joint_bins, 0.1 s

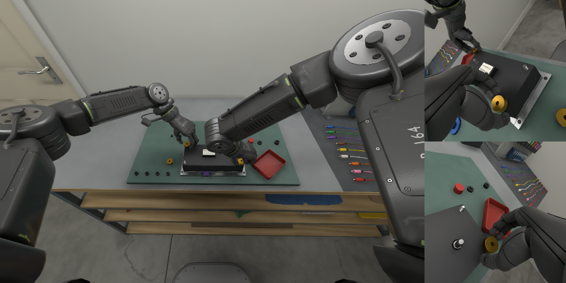R joints 115 7 -134 108 92 -81 163, 455 -101 91, 1 0 -100, 32 -95 0, 32, tips 13 17 105, 20 62 105, 5 62 105, -8 34 55, -18 33 50. L joints 87 32 -102 73 129 -69 -83, 533 100 92, 0 0 -100, 38 92 0, 32, tips 13 -17 104, 20 -62 105, 5 -62 105, -8 -34 56, -18 -32 50. Torso joints 745. Base. Head 0 49. Camera 133 1 562, 66 0 -75, 0 -100 0

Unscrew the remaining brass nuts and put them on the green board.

131 124 124 125 137 131 131 73 128 130 128 128 126 128 128 126 128 128 128 128 128 128 128 130 124 123 124 132 124 120 76 128 126 128 128 130 128 128 130 128 128 128 128 128 128 128 128 128 128 128 128 128
